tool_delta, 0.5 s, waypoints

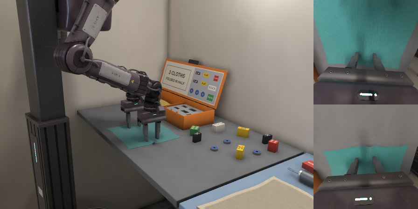R -19 465 1082, 0 100 0, -86 0 -50, 42. L -103 465 1228, 0 100 0, -87 0 -50, 42. Base. Camera 1278, 0 29 96, 100 -1 0

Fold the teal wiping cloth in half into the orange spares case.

R500500503500500501489 L499501503500500500491 B500499500
